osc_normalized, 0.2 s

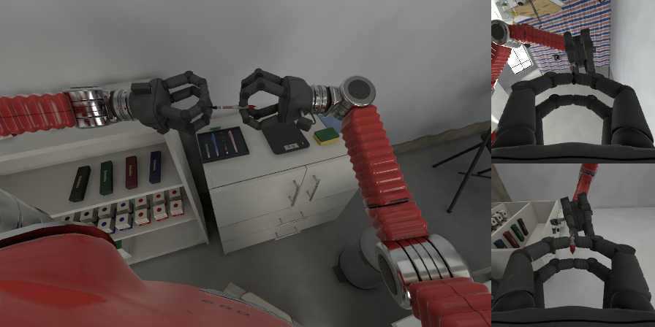R 415 230 1224, -50 87 0, 1 0 100, 2, tips 18 -9 130, 18 9 131, -18 6 129, -18 -6 129. L 372 263 1240, 50 -87 2, 84 49 23, 0, tips 18 9 130, 18 -8 130, -18 -6 129, -18 6 129. Camera 83 36 1490, 56 30 -77, 47 -88 0

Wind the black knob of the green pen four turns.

[0.000, 0.000, 0.000, 0.000, 0.000, 0.000, 1.00, 0.000, 0.000, 0.000, 0.000, 0.000, 0.000, 0.000, 0.000, 0.000, 0.000, 0.000, 0.000, -0.034, -0.022, -0.018, 0.311, -0.538, 0.013, 1.00, 0.000, 0.000, 0.000, 0.000, 0.000, 0.000, 0.000, 0.000, 0.000, 0.000, 0.000, 0.000]
